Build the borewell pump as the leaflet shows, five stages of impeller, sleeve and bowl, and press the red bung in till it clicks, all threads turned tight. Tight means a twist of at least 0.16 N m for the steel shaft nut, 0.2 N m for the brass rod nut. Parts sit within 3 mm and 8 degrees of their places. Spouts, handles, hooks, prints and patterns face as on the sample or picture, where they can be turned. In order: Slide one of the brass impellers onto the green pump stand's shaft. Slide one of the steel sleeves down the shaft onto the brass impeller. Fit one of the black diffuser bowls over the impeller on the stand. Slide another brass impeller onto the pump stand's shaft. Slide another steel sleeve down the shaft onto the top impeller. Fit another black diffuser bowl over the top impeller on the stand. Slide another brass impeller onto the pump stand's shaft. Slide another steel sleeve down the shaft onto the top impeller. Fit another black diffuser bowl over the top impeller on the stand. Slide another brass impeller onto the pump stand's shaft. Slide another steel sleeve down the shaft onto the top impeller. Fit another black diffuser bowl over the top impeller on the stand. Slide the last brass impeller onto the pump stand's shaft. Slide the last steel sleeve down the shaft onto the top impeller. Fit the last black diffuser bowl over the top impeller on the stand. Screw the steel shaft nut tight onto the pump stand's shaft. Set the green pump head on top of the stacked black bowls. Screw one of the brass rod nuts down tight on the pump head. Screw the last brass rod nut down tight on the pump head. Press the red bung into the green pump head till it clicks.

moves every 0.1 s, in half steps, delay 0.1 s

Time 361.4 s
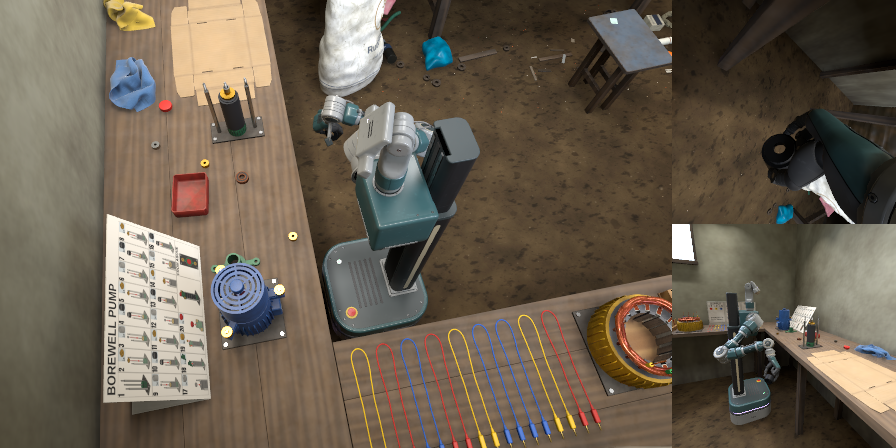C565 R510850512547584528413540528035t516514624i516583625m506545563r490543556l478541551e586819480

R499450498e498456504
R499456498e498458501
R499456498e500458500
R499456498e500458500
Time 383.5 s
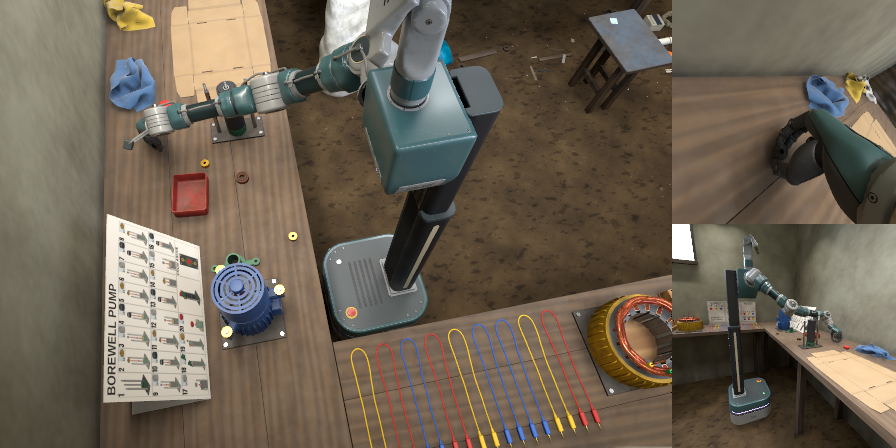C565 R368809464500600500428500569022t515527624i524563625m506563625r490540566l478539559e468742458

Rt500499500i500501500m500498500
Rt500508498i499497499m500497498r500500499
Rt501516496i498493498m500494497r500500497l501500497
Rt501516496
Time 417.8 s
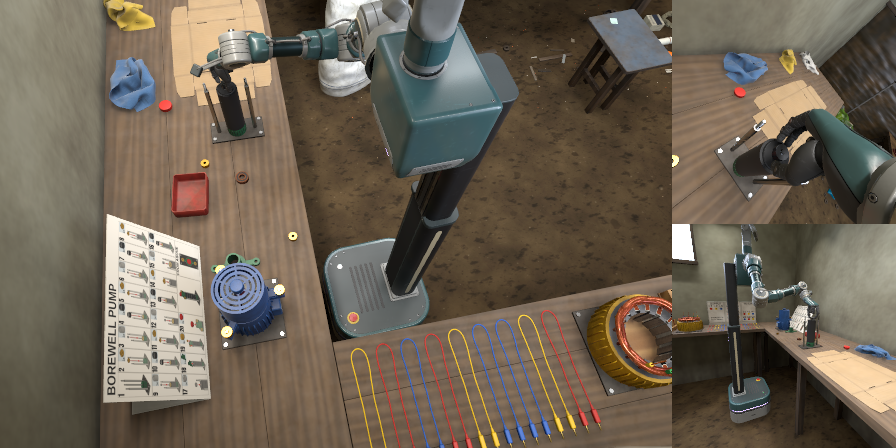C565 R430757482500600500443500582030t515524624i524569625m506569625r490540566l479539559e522727489

R505500497500418500500t501512497i499495499m500495498r500500499l500500499
R507498500498398501500t501503500i500499500m500499500r500499500l500499500
R507496500498398501500t501512497i499494499m500494499r500500498l500500499
R504496500499398503500t499496501i500501501m500501501r500500501l500500501
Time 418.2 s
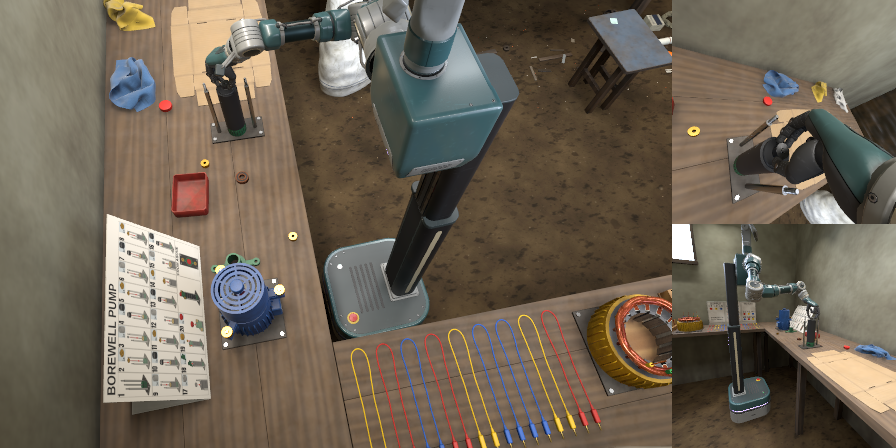C565 R431757482501600500405501532021t516531624i524566625m506567625r490540565l479539559e533713502

R502498499499404503500
R500496500499438503500t498493502m500501501
R499496498499474503500t499497501
R502498496
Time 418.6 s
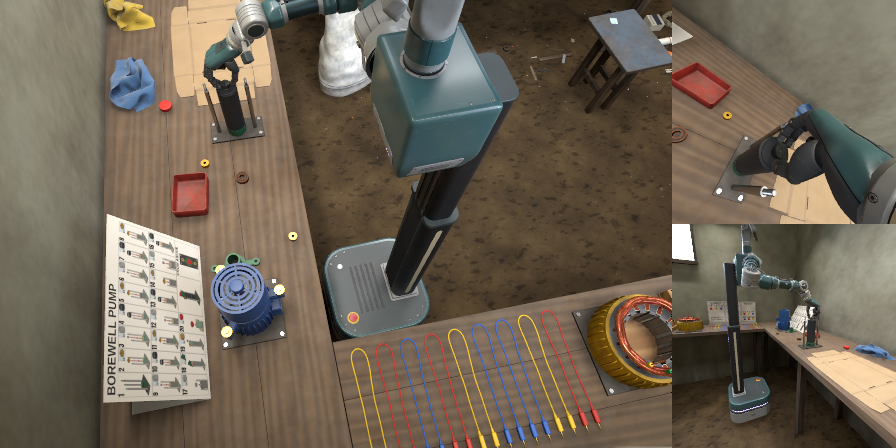C565 R431757482500600500401500487027t515525625i523567626m506568626r490540566l479539560e534701509

hold
Rt500506500i500496500m500496500
Rt500508500i500494500m500494500
Rt500507499m500494499
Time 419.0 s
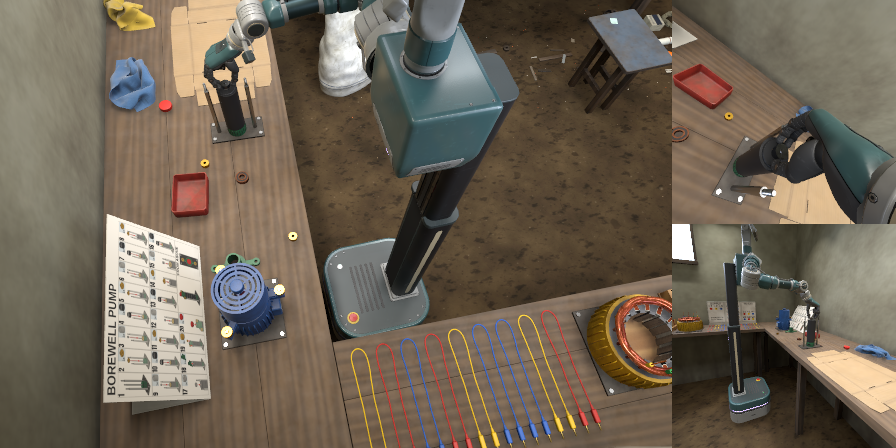C565 R431757482499600500401500486021t515529625i524565626m506565626r490540566l479539560e534701509

Rt501503499i500498499m500498499
Rt502514496i499494498m500494497r500500498l500500498
Rt503525491i498488496m500489495r500500497
Rt504531487i498485494m499485493l501500497
Rr500500497l501501497
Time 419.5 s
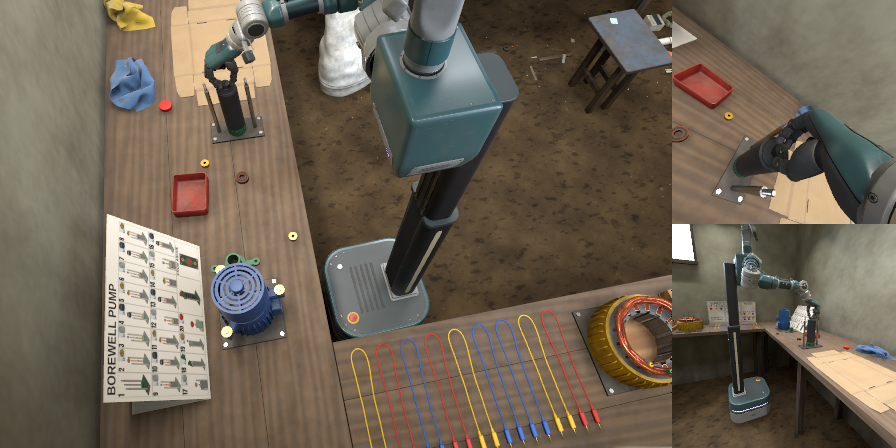C565 R431757482500600500401500486017t514532624i524563625m506564625r490540564l479539558e534702508

R501498497500502500500i497484495r500500497
R501498497500516500500l501500498
R501498497500530500500r500500497l500500498
R502500496500538500500
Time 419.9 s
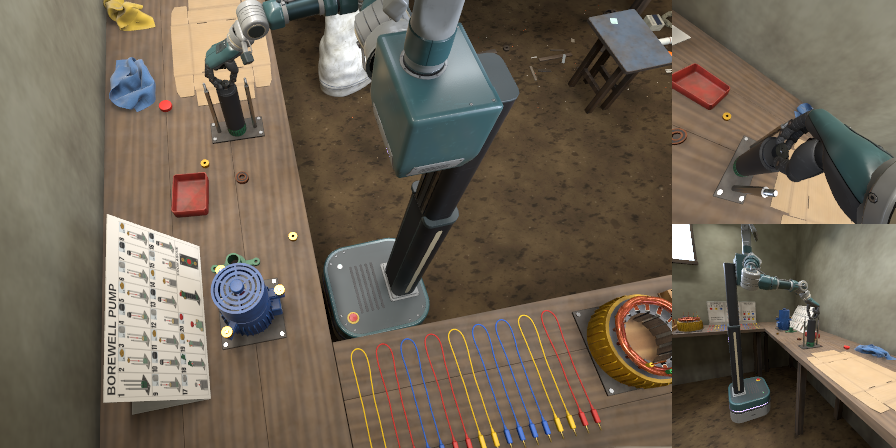C565 R431757482500600500400500497016t512532624i523563626m505563625r490540561l479540555e535704507

R502500499500536500500i498485494r500501497l500500498e499526487
R502498499502524499500
Rt509530488r500501498l500501498
hold
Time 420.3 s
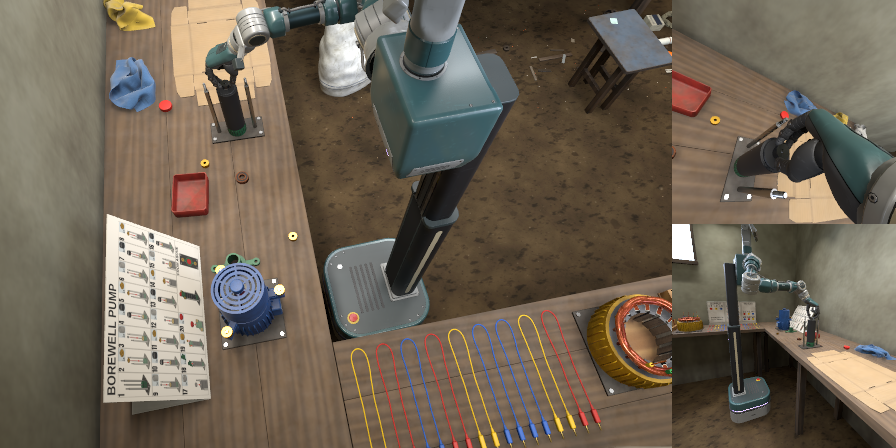C565 R431757481500600500401500514015t514532624i524561625m505564625r490541558l479540553e534708505

R503498501500500500500
R503498501500502500500t504528488m500484493r499501499l500501499
R503498501500512500500
R503498501500524500500
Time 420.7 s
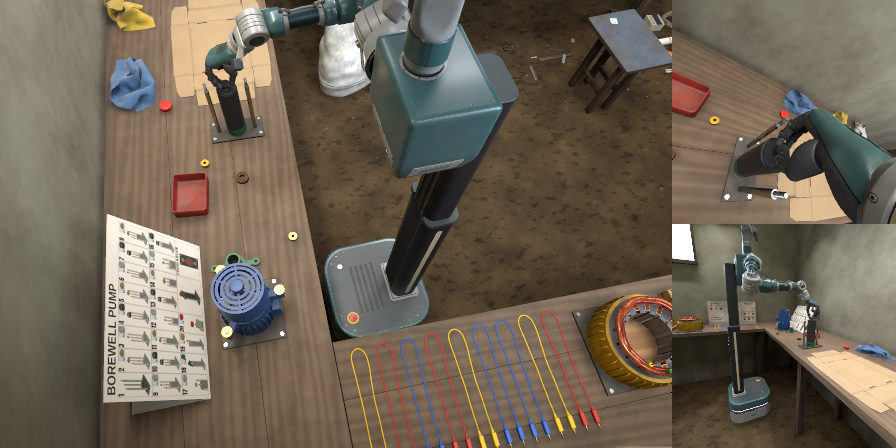C565 R431757481500600500401500517015t516533624i524561625m506564625r490542557l478542551e534709505

R503498501500532500500t503528488r500501499
R504498502500532500500
R502498503502520499500
Ri498489496
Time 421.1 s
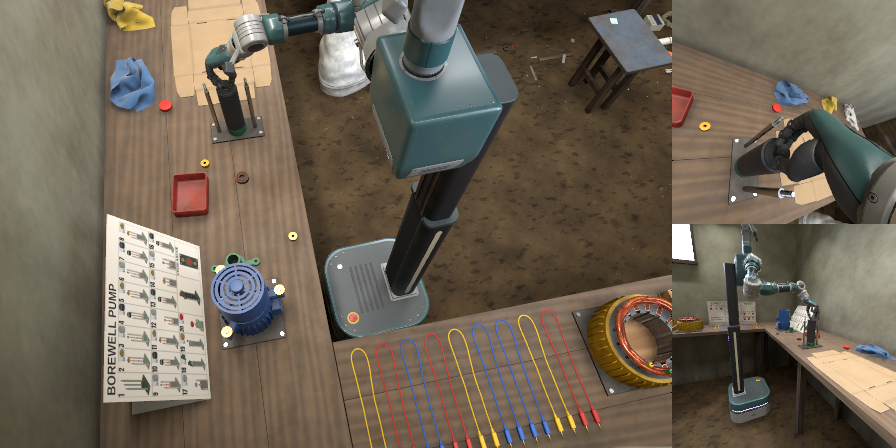C565 R431757481500600499406500535015t513533624i524560624m506565625r490543556l478542551e533713502

hold
R505498504501502502500
hold
hold
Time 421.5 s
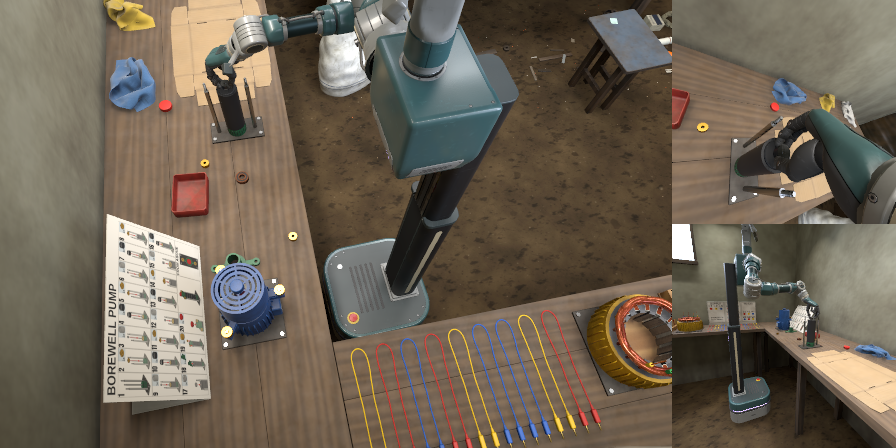C565 R431757481499600500407499536015t513533624i524559624m507566625r490543556l478542551e533714501

R503498505500514500500t507528488m499482492
R503498505502526499500
R503498505502532499500
R504498507502530499500
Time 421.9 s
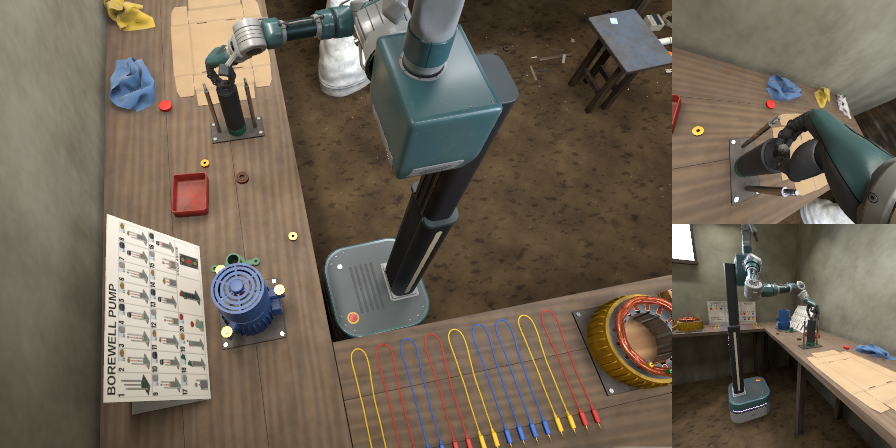C565 R430757481499600500412499548015t511533624i524559624m508566626r490543556l478542551e531717499

R506498506500522500500t510529488i497491497m498481492
hold
hold
Rt512529488i497489496
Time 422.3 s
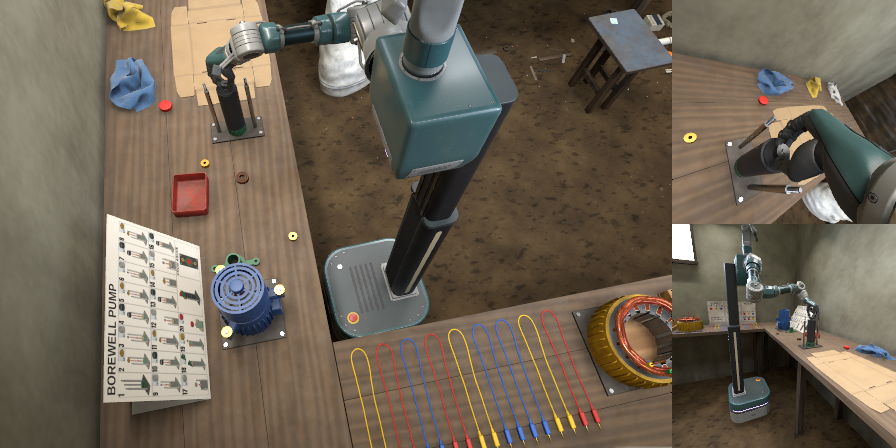C565 R431757481499600499417499556015t512532624i524560625m507565625r490543556l478542551e530719498

Rt509522492i498491497m499486494
Rt503508498i499497499m500495498
Rt499500500i500501500m500501500
Rt499499500m500502500
Rt500498500i499501500m500502500
Rt500498500i499501500m500503500
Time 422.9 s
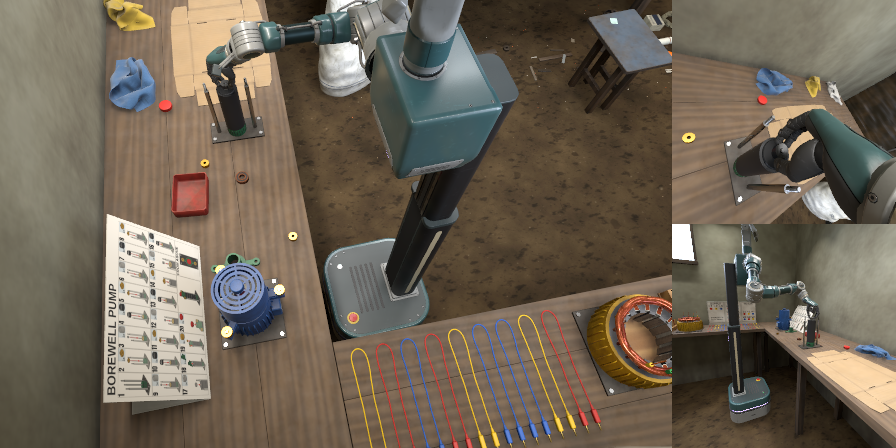C565 R431757482499600500417499556020t512530624i525564626m507567626r490543556l478542551e530719498

Rt501494500i499504500m500505500r500499501l500499501
Rt502489500i499511499m500510500r500497503l500500503
Rt502485500i499518499m500514500r500498506l500499503
Rt502487500i499514500r500499504l501498506
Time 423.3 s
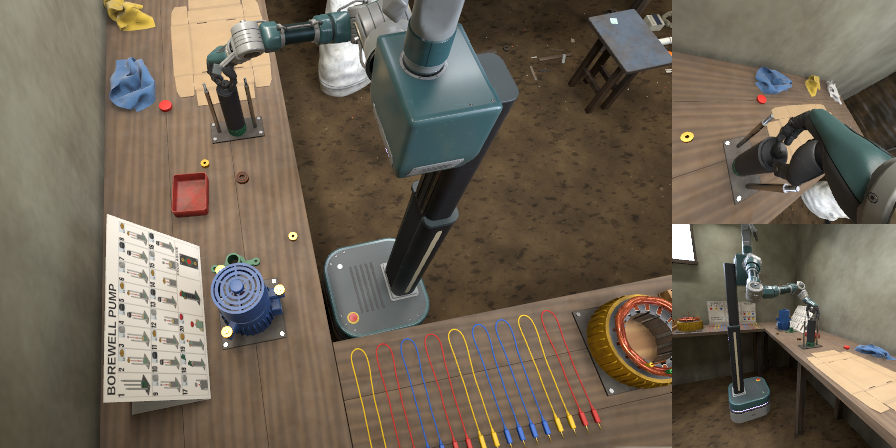C565 R431757482499600500417500556041t513520624i524575625m507577626r490540559l478541553e530719498

Rt501492500i500507500m499505500r500500503
Rt501497500i500501500r500500502l500500503
Rm500499500r500500502l500500502
Rr500500502
Rr500500502
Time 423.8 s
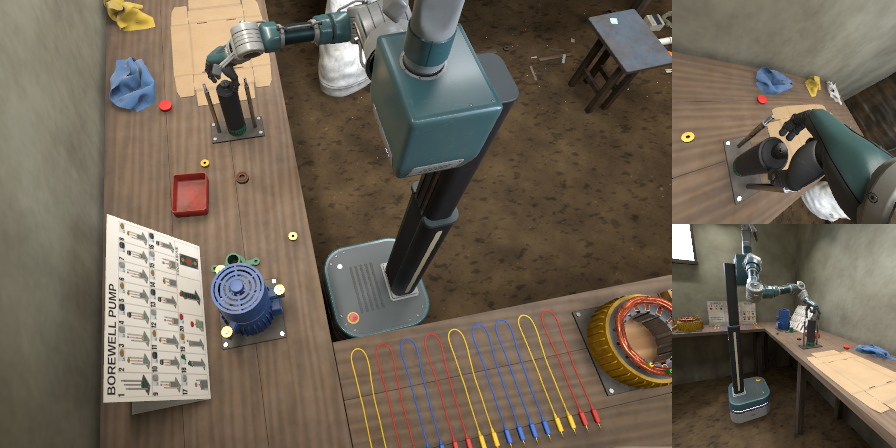C565 R431757482499600500417500556054t515512624i524581625m507582626r490540564l478539559e530719498

Rr500500502l501500501
Rr500500502
hold
R501498497
R501492497
R501484497
R501474495
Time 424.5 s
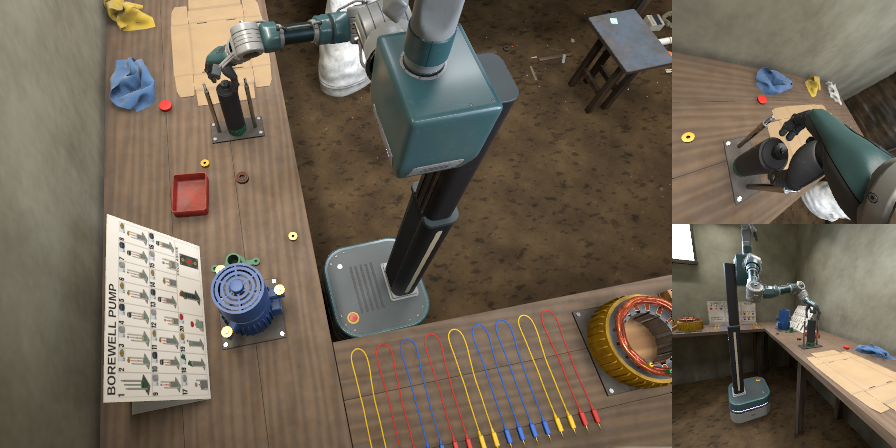C565 R431756482499600500417500556054t515512624i524581625m507582626r490540566l479539560e530719498

R502466487
R505462474498498501500e491488508
R509466457497496502500
R513484436493494504500
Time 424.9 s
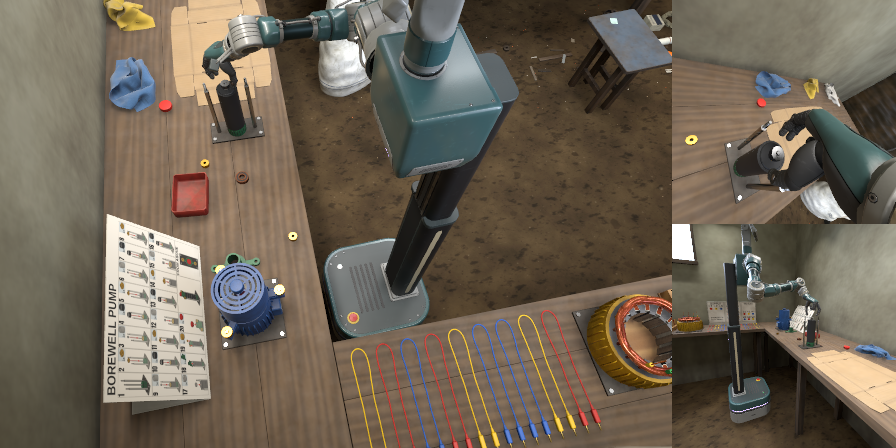C565 R431750478499600499417500555054t515512624i524581625m507582626r490540566l479539560e528717499

R517502420490494506500
R519522407486492508500
R519538400485490509500
R520548397482490509500e522538463
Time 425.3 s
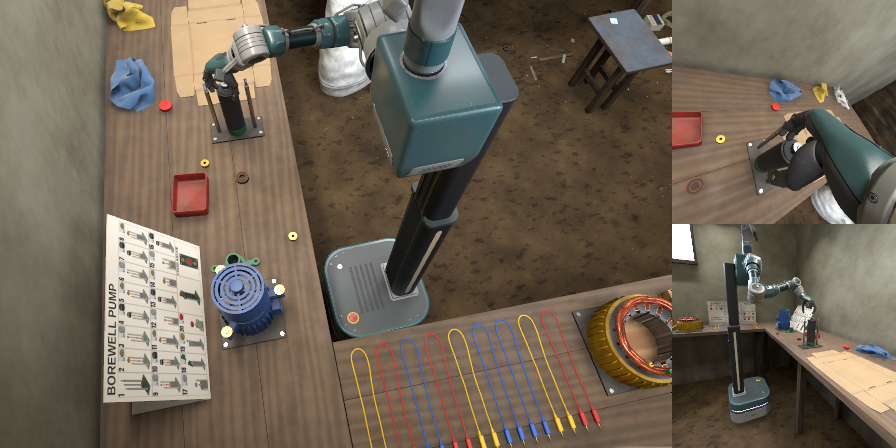C565 R434752461494599491414500551054t515512624i524581625m507582626r490540566l479539560e529724493

R518552398482490509500
R516552399484490508500
R515550397485490509500
R512546395485490509500
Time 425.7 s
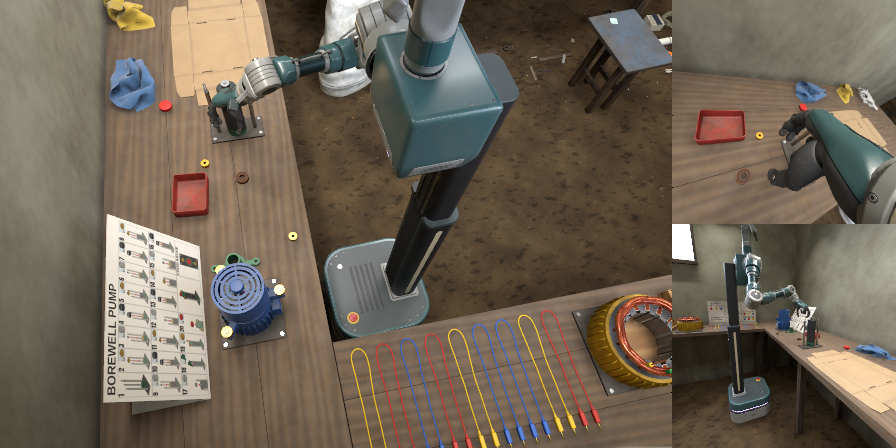C565 R437762440490597479411500545054t515512624i524581625m507582626r490540566l479539560e533733483

R511544393485492507500e509538445
R509542392487492506500e503536442
R509540392489494504500e501536436
R508538390490494503500e501534432
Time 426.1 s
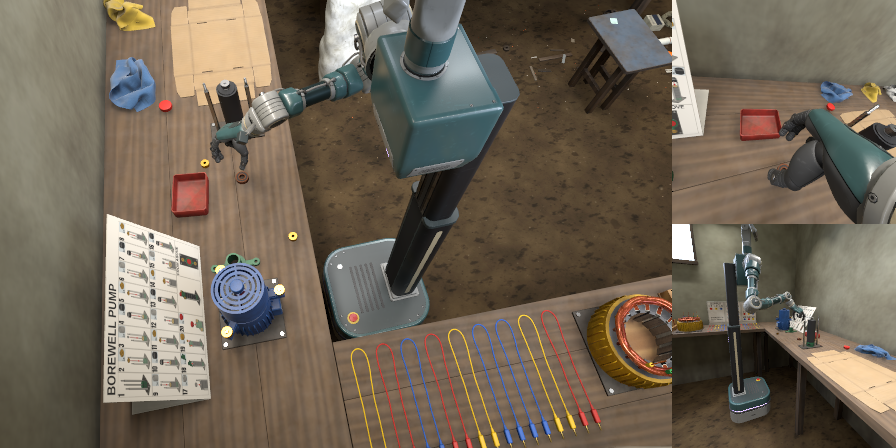C565 R438772418487594469408500539054t515512624i524581625m507582626r490540566l479539560e535741470

R508536390490494503500e502530429
R511538391491494505500e503526428
R513540394493496504500e504524430
R515542397495498503500e500518434
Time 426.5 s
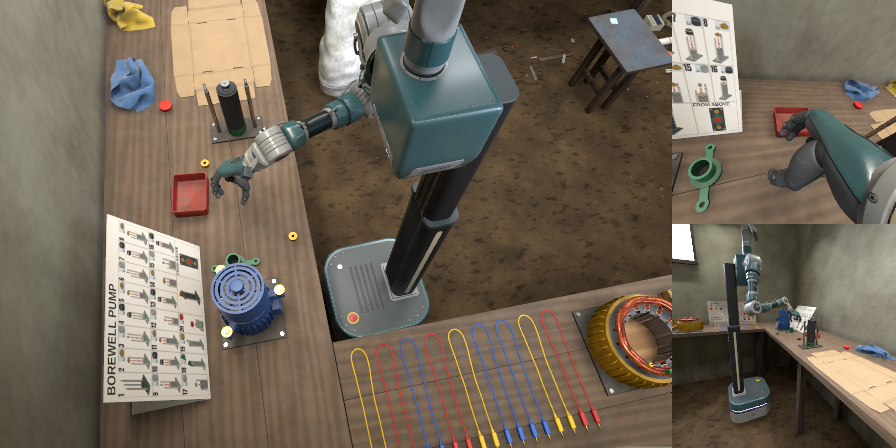C565 R440780395486592463406500535054t515512624i524581625m507582626r490540566l479539560e535747455

R517544404494498501500e487512454
R517540415494498501500e479506473
R515534435497498502500e471502487
R513522455498498501500e474500495
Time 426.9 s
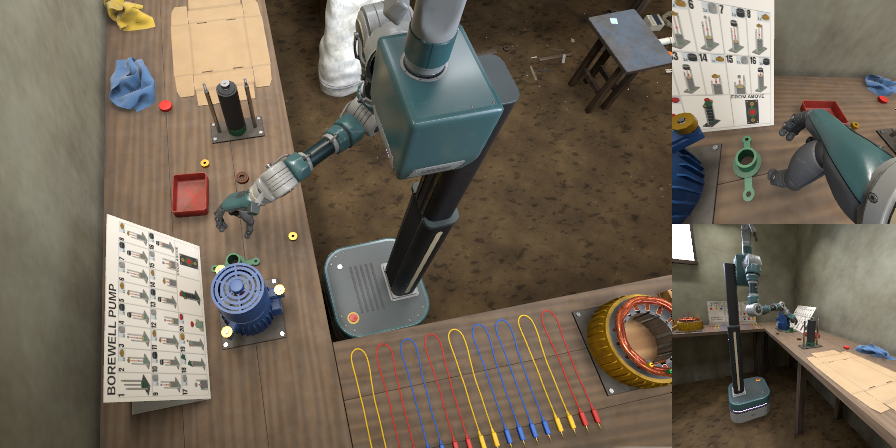C565 R443788376485590459406500534054t515512624i524581625m507582626r490540566l479539560e531748447

R510516473e481500500
R506508487e491500501
hold
hold
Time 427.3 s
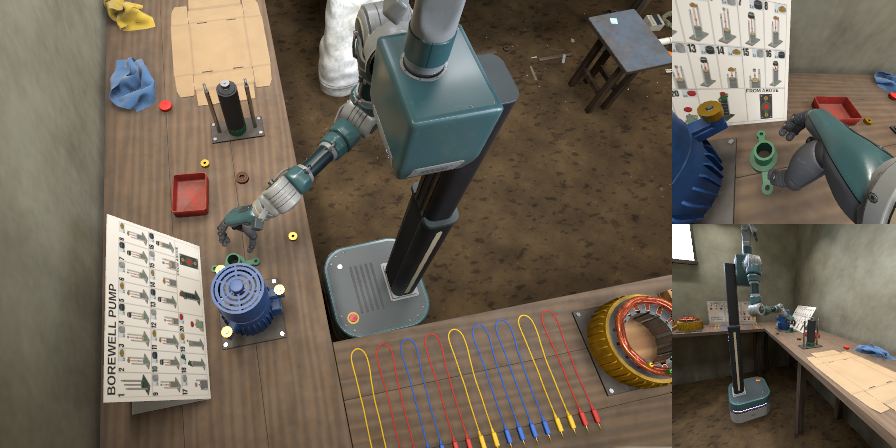C565 R444791371485590459406500533054t515512624i524581625m507582626r490540566l479539560e529748447

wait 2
R499502494
R494508487
R491516477e478500490
R489524474500502500500e463498492
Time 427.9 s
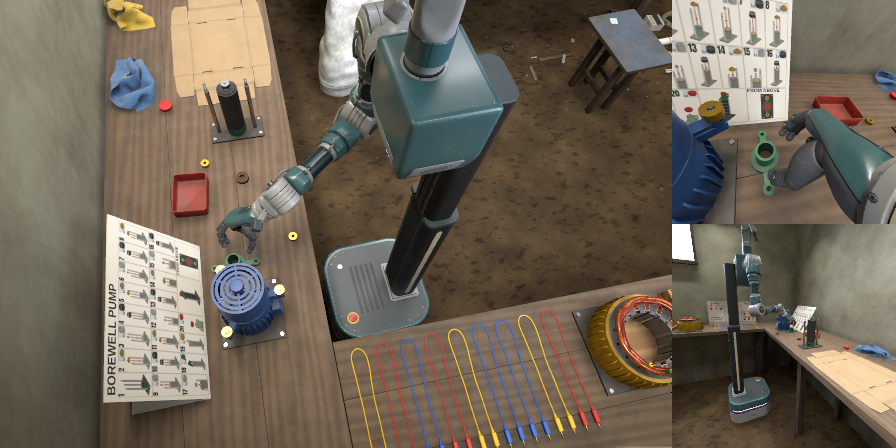C565 R443792369486590459406500533054t515512624i524581625m507582626r490540566l479539560e527749445

R487530475e457496495
R489532478e462496495
R493530485e476498496
R499526494e491500493
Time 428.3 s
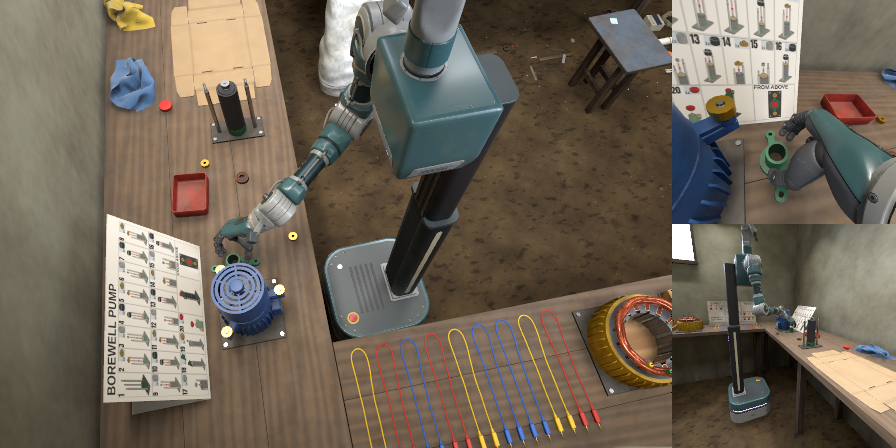C565 R440799365485590459406500534054t515512624i524581625m507582626r490540566l479539560e519748444

R503524498e500500496
R503520498e500500496
R502514499e500500496
R502510499e501500497
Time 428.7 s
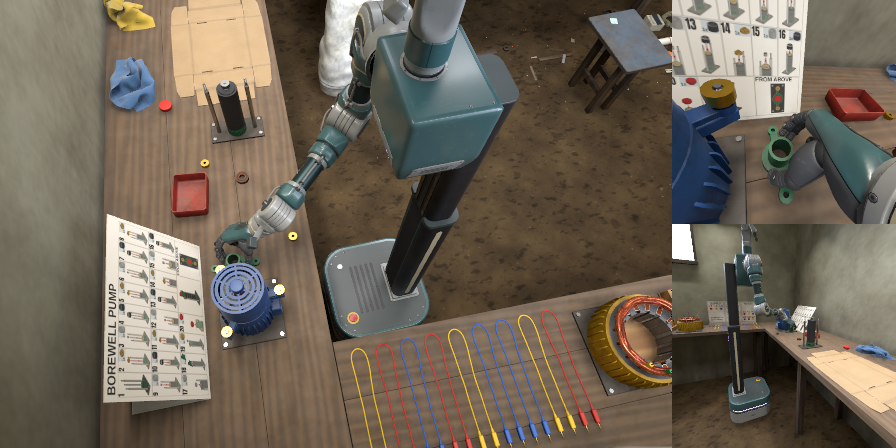C565 R440803364485590459406500534054t515512624i524581625m507582626r490540566l479539560e519748443

R502504499
hold
hold
R502500499t500505500i500495500m500494499
R502502499
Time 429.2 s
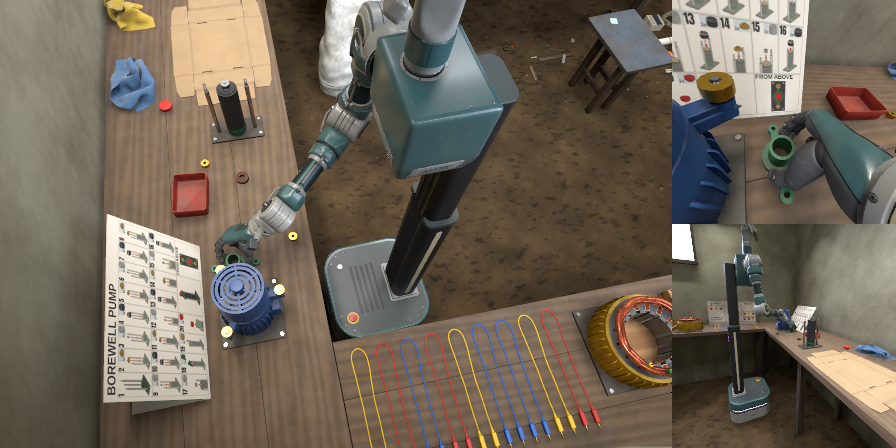C565 R440804364485590459406500534054t515512624i524581625m507582626r490540566l479539560e519748443

Rt500505500i500495500
Rt500504500i500495500m500495500
R502500499t500504500i500495500
Rt500504500i500495500m500496500
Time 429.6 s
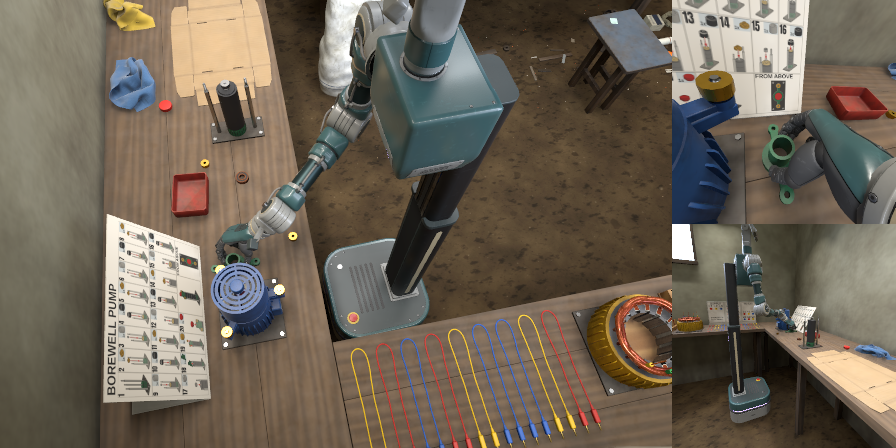C565 R440805364485590459406500534041t515518624i524575625m507574625r490540566l479539560e519748443

Rt500504500i500496500m500496500
Rt500504500i500495500m500495500
Rt500504499i499498500m500499500
Rt501515497i499494499m499494498r500501498l500500498
Rt502525493i498489497m499490496r500500497
Rt503528491i499486496m499487495l501500497
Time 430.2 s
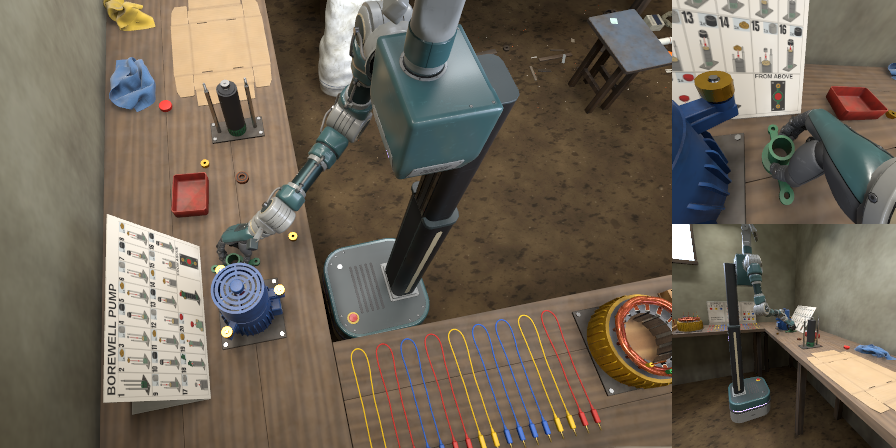C565 R440805364485590459406500534034t515522624i524571626m506571625r490540565l479539559e519748443

Rt503528491i498485496m500486495r500500497
R503496501r500500497l501500498
R503490501i498485496l500500498
R500478500r500500497l500500498
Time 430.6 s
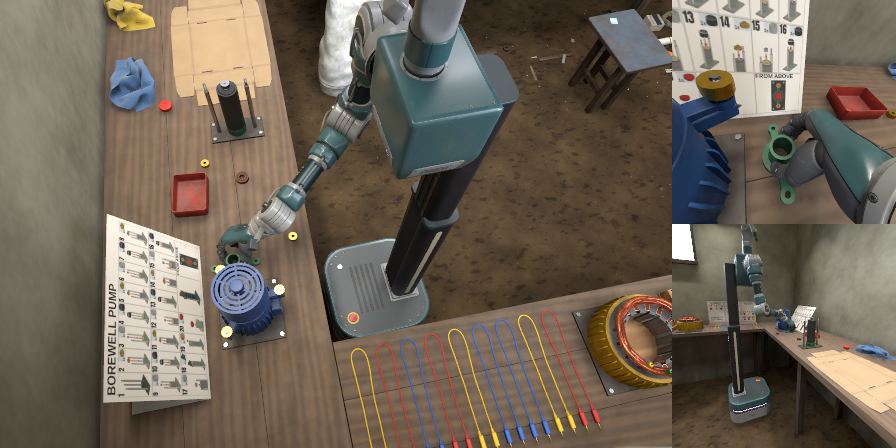C565 R440805365485590459406500534032t515523624i523570625m506571625r490540561l479539556e520748443

R497462502
R491444512r500501497l500501498
R485430525e485494533
R478422541e479488543
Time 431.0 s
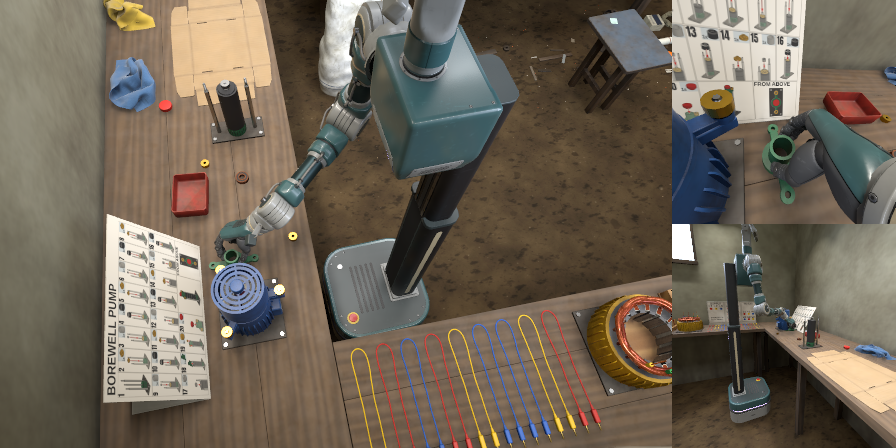C565 R439797366485590459406500534032t515523624i524570625m507571625r490540558l479540553e518747447

R475418555r500501498l500501498e477484551
R475420567e478480560
R475424575e479476566
R480428582r499502499l500501499e483470573
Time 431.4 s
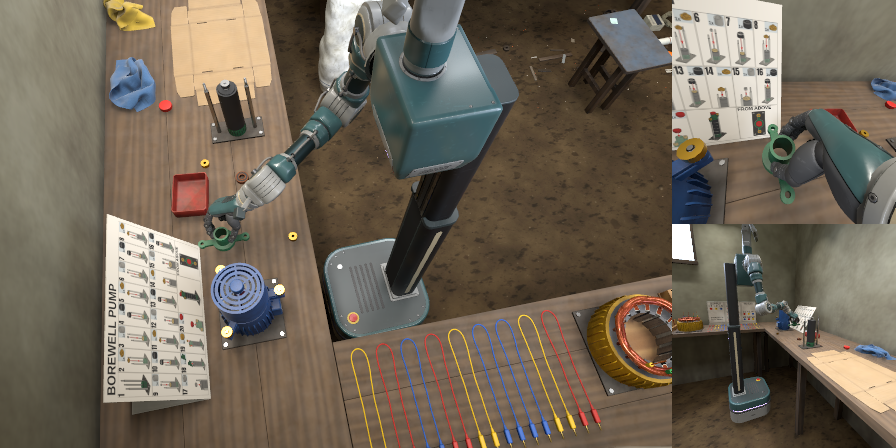C565 R433781379485590459406500534032t515523624i524570625m507571625r490541556l478541551e514744459

R483432587e488464577
R487436592e493458581
R490438592e498452585
R492440596e500446586
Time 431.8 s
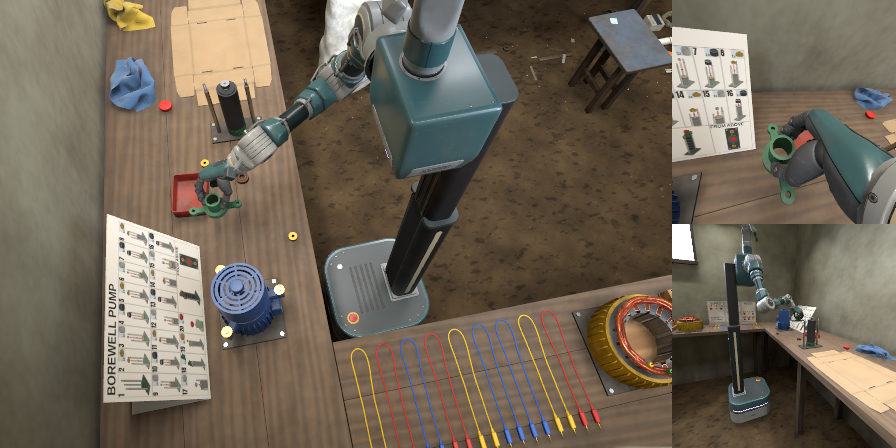C565 R429767397485590459406500534032t515523624i524570625m507571625r490543556l478542551e513735475

R493444597e506438587
R493444597e509428588
R495444596e512418586
R494446599e516410584
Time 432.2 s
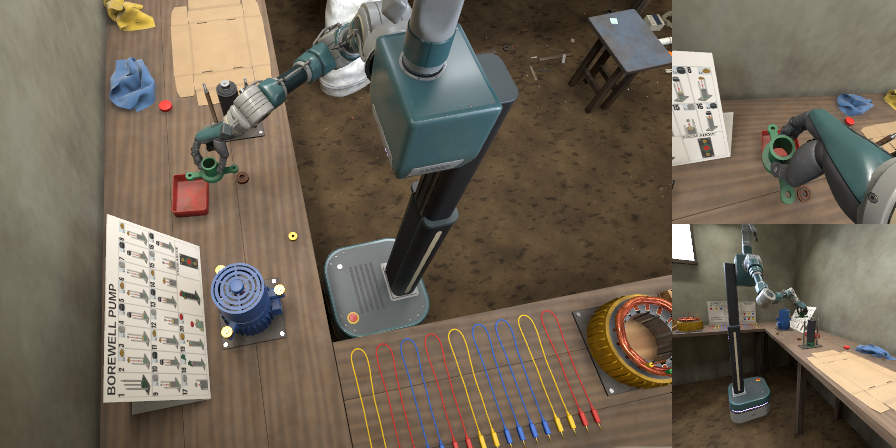C565 R428756418485590459406500534032t515523624i524570625m507571625r490543556l478542551e515721493

R495448601e521400581
R495452601e525388576
R496454603
R497462604
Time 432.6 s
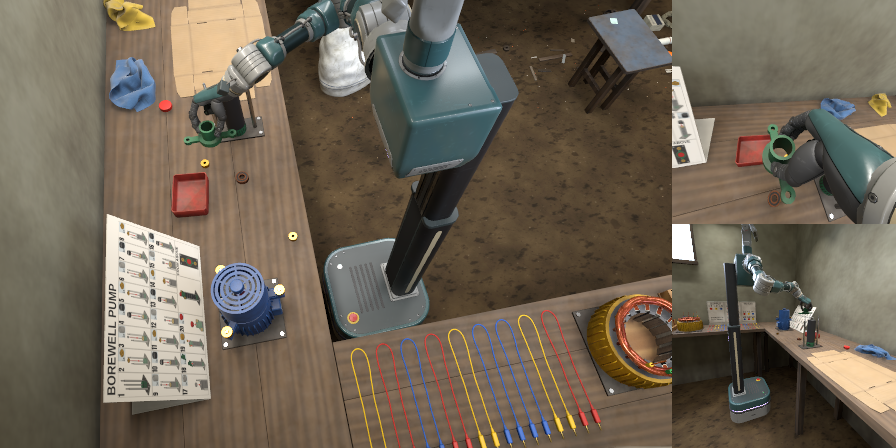C565 R426746439485590458406500534032t515523624i524570625m507571625r490543556l478542551e520699508

R499468603e553434534
R503478606e565476515
R508486610e569496505
R512496609e564498501
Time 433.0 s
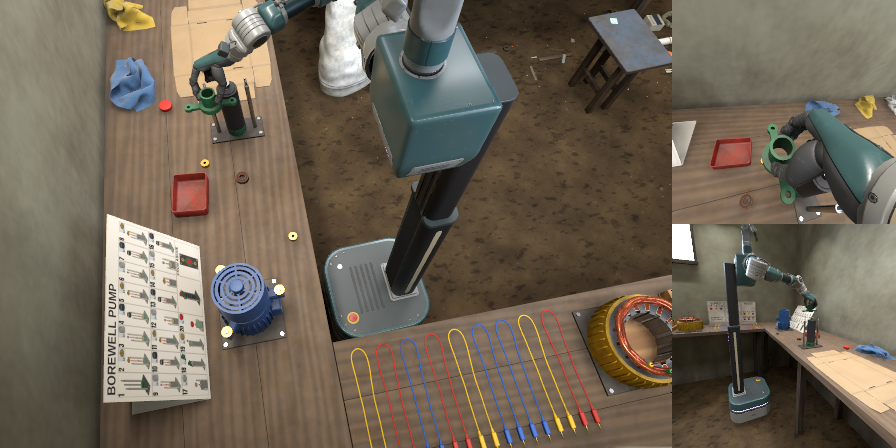C565 R426741461486590458406501534032t515523624i524570625m507571625r490543556l478542551e531691513

R515502603e557514494
R516506588e548528487
R513506569
R509504546
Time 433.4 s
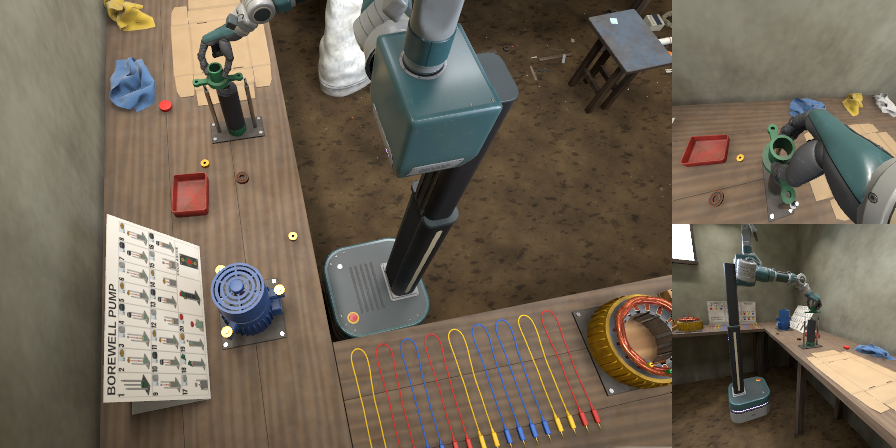C565 R429742481485590458406500534032t515523624i524570625m507571625r490543556l478542551e541694511

R508502528e512514493
R506502513
hold
hold
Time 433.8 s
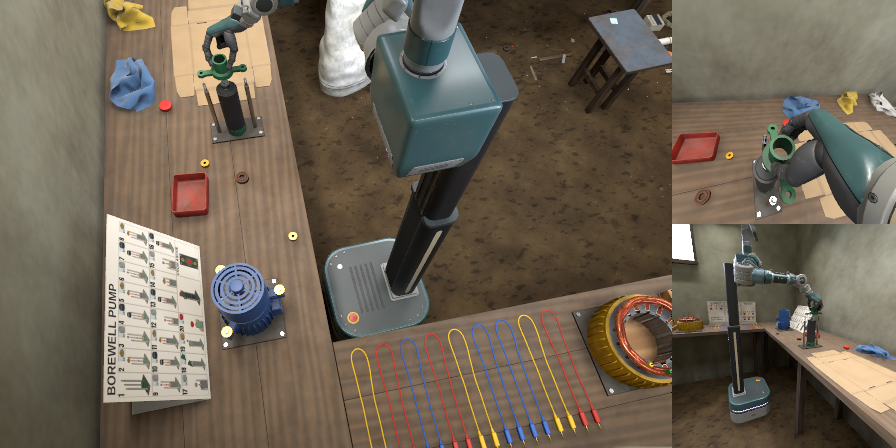C565 R430743487485590459406500534032t515523624i524570625m507571625r490543556l478542551e543696510

hold
R502496496
hold
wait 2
R503498493501502502500
